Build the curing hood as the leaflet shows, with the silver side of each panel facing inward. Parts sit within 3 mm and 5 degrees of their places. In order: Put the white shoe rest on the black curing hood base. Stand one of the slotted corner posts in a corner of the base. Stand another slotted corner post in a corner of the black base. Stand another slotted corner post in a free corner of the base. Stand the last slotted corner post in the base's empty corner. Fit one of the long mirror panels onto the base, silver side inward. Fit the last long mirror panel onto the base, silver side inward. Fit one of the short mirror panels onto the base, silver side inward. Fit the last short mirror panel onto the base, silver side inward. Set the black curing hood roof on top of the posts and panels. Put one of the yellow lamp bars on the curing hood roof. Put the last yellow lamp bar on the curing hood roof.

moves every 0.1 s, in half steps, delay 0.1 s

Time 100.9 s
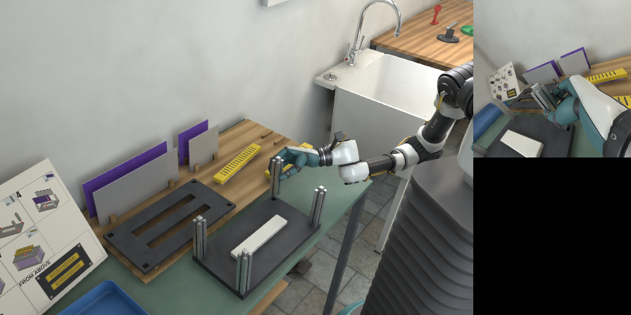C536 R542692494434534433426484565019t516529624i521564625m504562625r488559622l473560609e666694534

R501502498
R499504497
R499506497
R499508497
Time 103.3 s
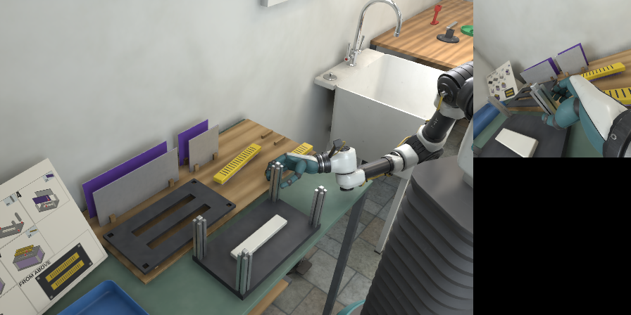C536 R542698494433533434427484566039t515520625i521574626m504573626r488574622l472576610e667694535

R509490508
R520484517
R526474522
R524462526502502501500r499500500
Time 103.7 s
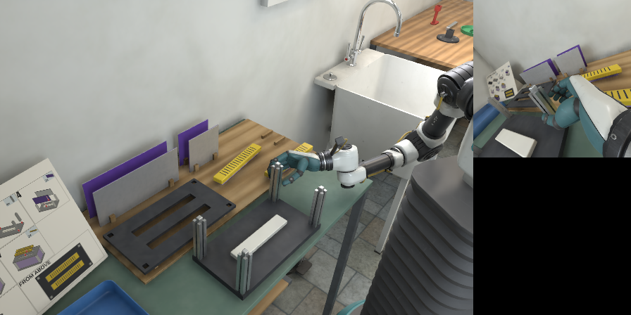C536 R544697496433533434427484566039t515520625i521574626m504573626r488574622l472576610e668690541

R513450526503504502500
R490444529508508502500
R468444534514514504500
R448450541520520505500
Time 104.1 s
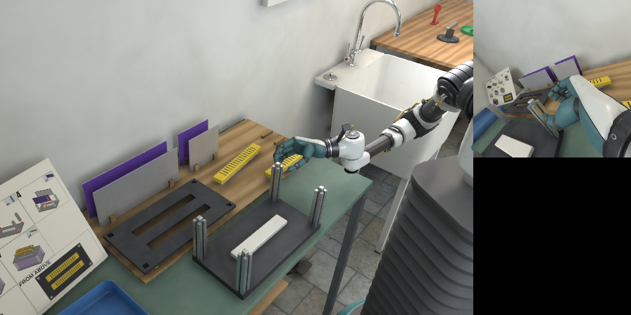C536 R547687504431534437429481568039t515520625i521574626m504573626r487574622l472576610e665679557

R434456549525526505500
R430460556524528503500
R433460558526530499500
R437460560526530495500
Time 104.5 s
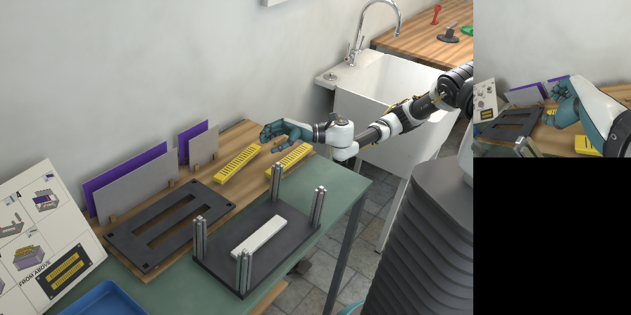C536 R534678515420541455442468575039t515520625i521574626m504573626r487574622l472576610e654678558

R440462562526528492500
R447462562523528488500
R453460560521528484500
R457460556521524480500
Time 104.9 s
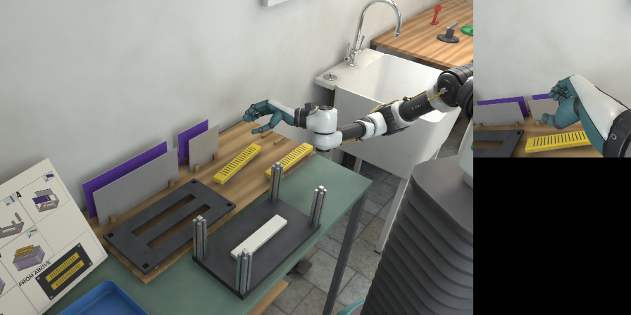C536 R521670530417552481455457578039t515520625i521574626m504573626r487574622l472576610e641679555

R463460555520522474500
R469462552517520471500
R477462547516516470500
R484462539512512468500
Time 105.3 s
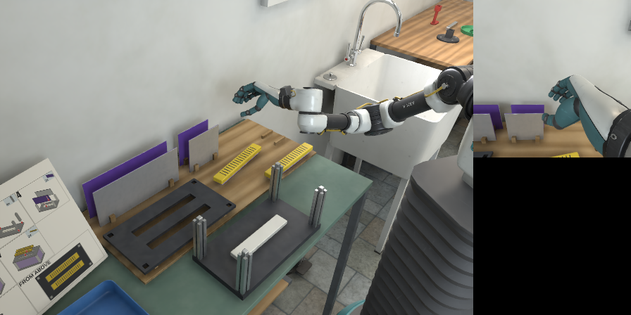C536 R513663543426568502459454579039t515520625i521574626m504573626r487574622l472576610e627677551

R490460536510508467500
R494462529507502465500
R500462523505498464500
R506462517505496464500
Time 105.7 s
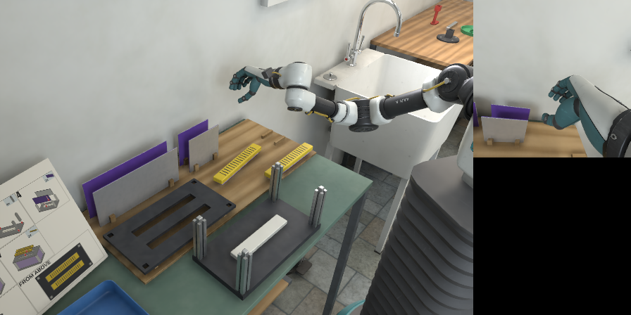C536 R511657551443581510454458578039t515520625i521574626m504573626r487574622l472576610e614671548

R510460511505492464500
R513460505503486464500
R517460503499484467500
R518462501498484471500
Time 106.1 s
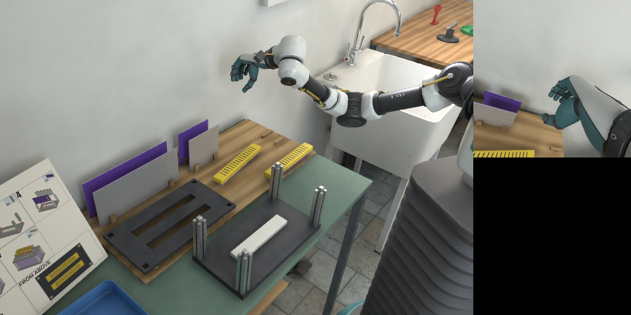C536 R514649555470595510438473573039t515520625i521574626m504573626r487574622l472576610e603664544

R516466500499484474500
R513474498500488481500
R508480498500492488500
hold
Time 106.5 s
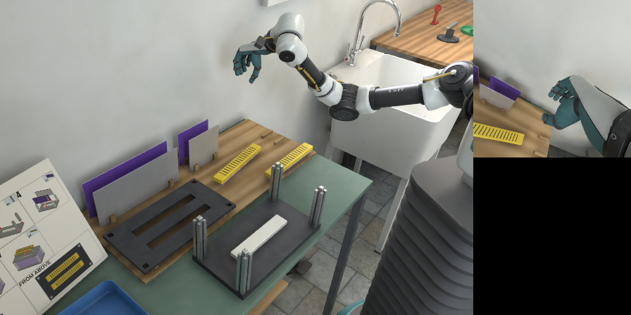C536 R517643555487599506426486566039t515520625i521574626m504573626r487574622l472576610e596657542

R504494498
R504496498500500500500
hold
hold
B503502501
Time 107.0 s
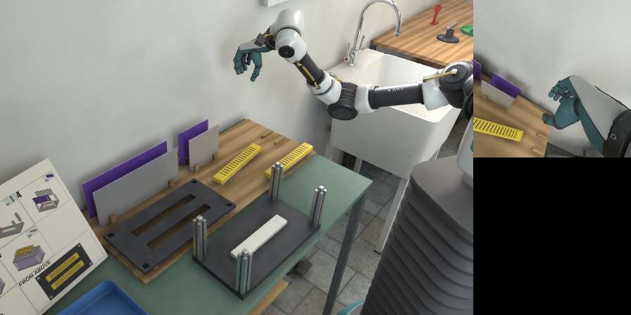C536 R518642555490599506425488565039t515520625i521574626m504573626r487574622l472576610e595656541

B510504503
B517507506
B523510508
B529514510
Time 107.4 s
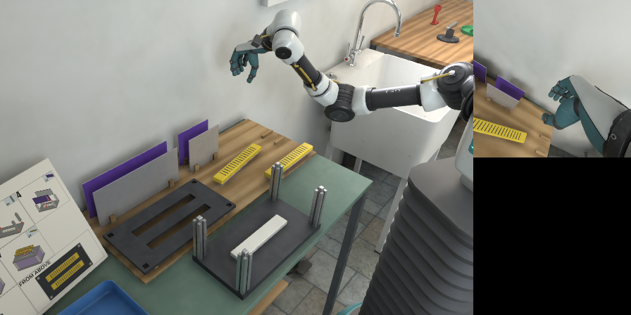C536 R513642550489599506424488564039t515520625i521574626m504573626r487574622l472576610e591656538

B535516512
B539518513
B543520514
B545521515
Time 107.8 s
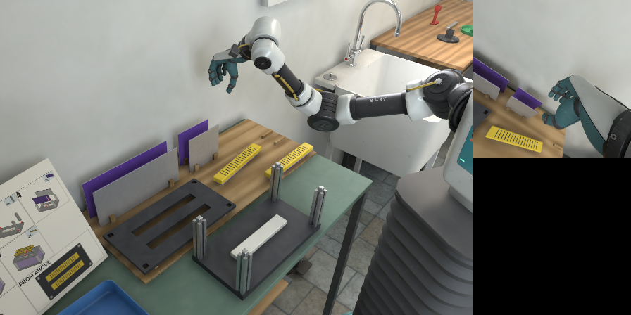C536 R497642531489599505422488561039t515520625i521574626m504573626r487574622l472576610e577656523

B547521516
B547522517
B547522517
B546521516
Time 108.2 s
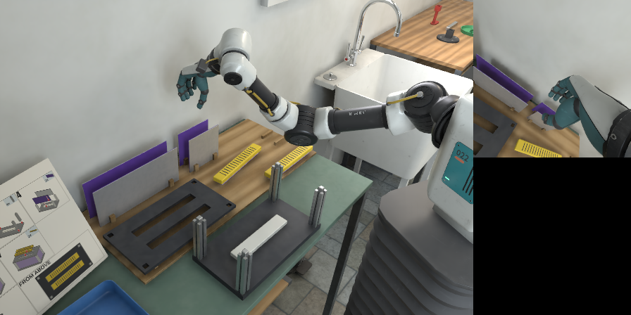C536 R477642507489599505419488557039t515520625i521574626m504573626r487574622l472576610e558656503

B544520514
B540518513
B536516512
B531514511
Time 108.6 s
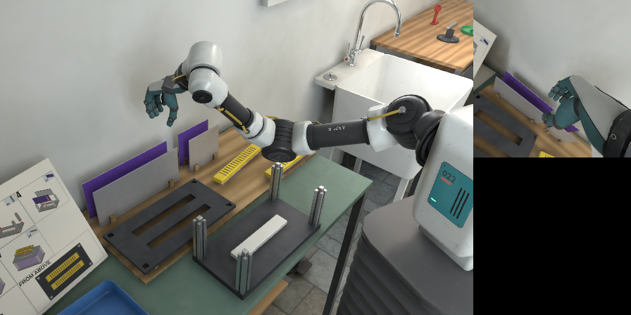C536 R460642484489599505416488554039t515520625i521574626m504573626r487574622l472576610e541656484

B526512509
B519509507
B512506504
B505502502
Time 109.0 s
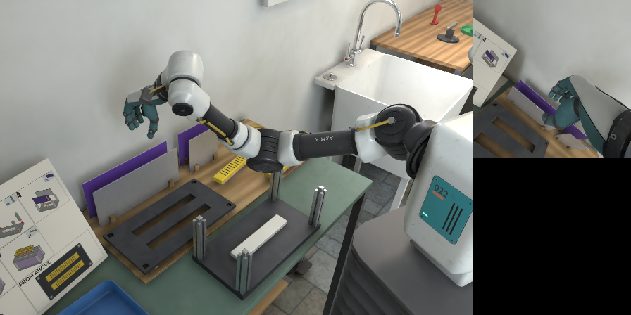C536 R451642470489599504415488551039t515520625i521574626m504573626r487574622l472576610e531656472

hold
hold
hold
hold
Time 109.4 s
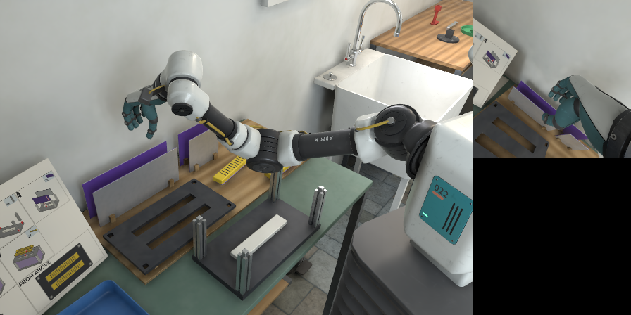C536 R451642471489599504415488551039t515520625i521574626m504573626r487574622l472576610e530656471

hold
hold
hold
hold
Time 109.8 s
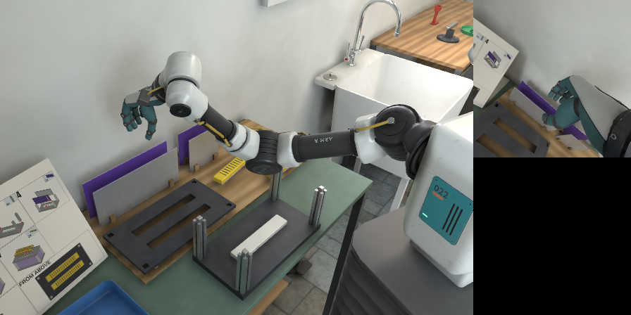C536 R451642470489599504415488551039t515520625i521574626m504573626r487574622l472576610e530656469

hold
hold
R498504503t500506500i500494500m500494500r500495500l501496500
R493516512
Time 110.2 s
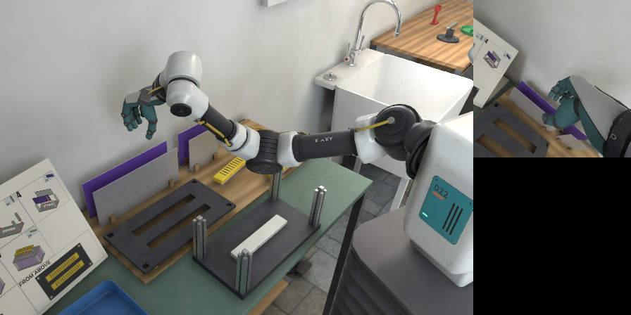C536 R451642470489599504415488551039t515520625i521574626m504573626r487574622l472576610e530656470

R485534526499502497500t500506500i500494500m500494500r500495500l500496500
R476548537t500505500i500495500m500495500r500495500l500496500
R468560546499502497500t500503499i500497499m500498499r500496500l500495500
R465568551499502497500t500509498i500494499m500497499
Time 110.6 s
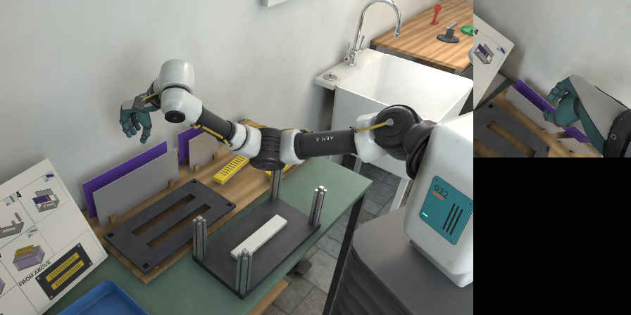C536 R446652477491600504415490552024t515527625i521566626m504566626r487567622l472570610e532656474

R464572553499504497500t500503499i500498499
R462572552t500507498i500496499m500497499
R463570550501502498500t501510497i500494498m500496499
R467568548501502498500t500499500i500501500m500501500
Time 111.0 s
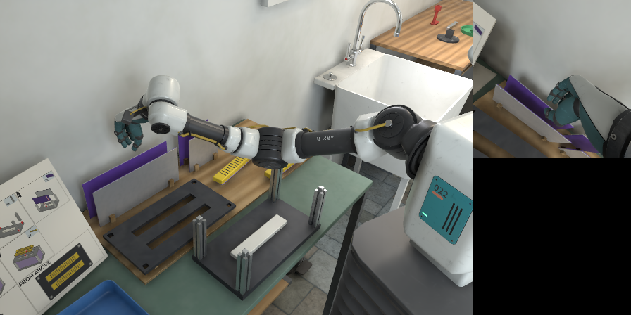C536 R438668488493600503416493554014t516534623i521562624m504563624r487565622l473567610e534657477

R476556537501502498500t499494502i500504501m500502501
R483542525500502500500t499491503i500505502
R492524514
R499512506
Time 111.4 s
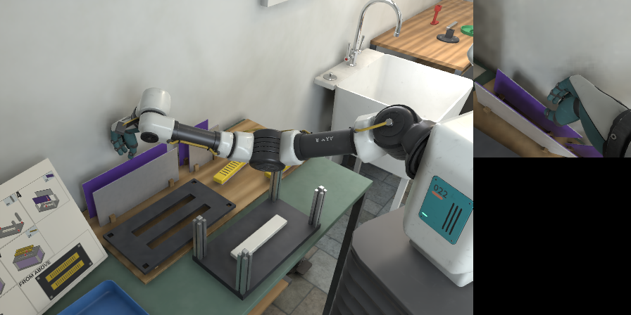C536 R432680496495600503417494555019t515530624i521564625m504564625r487565622l473567610e532657474

hold
hold
R504496498500500500500
hold
hold
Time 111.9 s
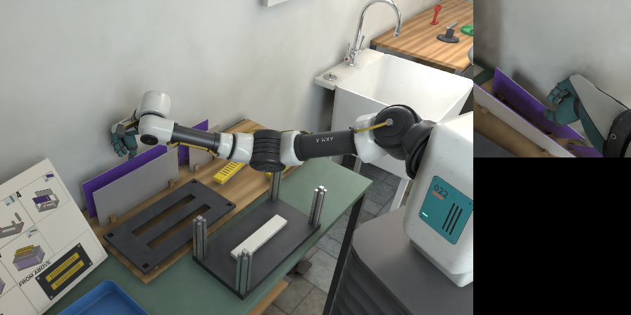C536 R432681496495600503417494555020t515529624i521564626m504564625r487565622l473567610e532657473

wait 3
R506494501
hold
R505494499
hold
